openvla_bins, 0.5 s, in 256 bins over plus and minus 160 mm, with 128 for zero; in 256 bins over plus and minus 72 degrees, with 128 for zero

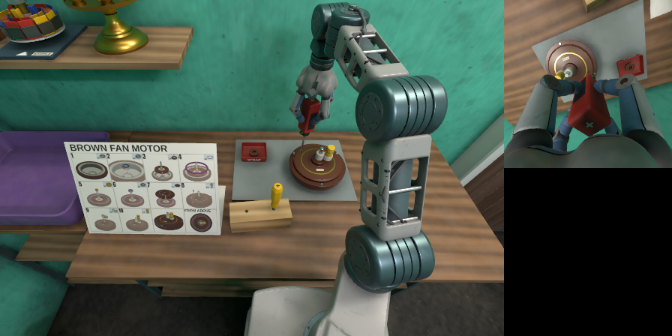R 177 -162 740, 0 63 77, -43 -70 57, 34, tips 0 -25 156, 28 0 156, 0 28 156, -26 0 157. Base. Head 9 51. Camera 1556, 0 -63 -78

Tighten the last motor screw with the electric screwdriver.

116 116 146 128 129 129 31 128 128 128 128 128 128 128 128 128 128 128 128 128 128 128 128 128
